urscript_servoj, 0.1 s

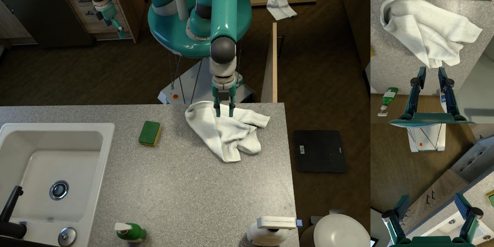R joints -42 36 77 -15 81 46, 435 59 1078, 0 0 -100, 0 100 0, 96. L joints 46 13 80 -15 59 2, 377 623 1028, 17 17 -97, -71 71 0, 29. Torso joints 516. Camera 701 983 1821, -22 -46 -86, -75 64 -15
servoj([-0.7300, 0.6313, 1.3373, -0.2611, 1.4174, 0.8019]) # right
rq_move(0) # right
servoj([0.8057, 0.2330, 1.3876, -0.2552, 1.0271, 0.0267]) # left
rq_move(177) # left
set_torso([0.516])

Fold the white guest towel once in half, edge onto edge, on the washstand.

servoj([-0.7303, 0.6338, 1.3339, -0.2612, 1.4189, 0.8021]) # right
servoj([0.8130, 0.2571, 1.3743, -0.2594, 1.0074, 0.0417]) # left
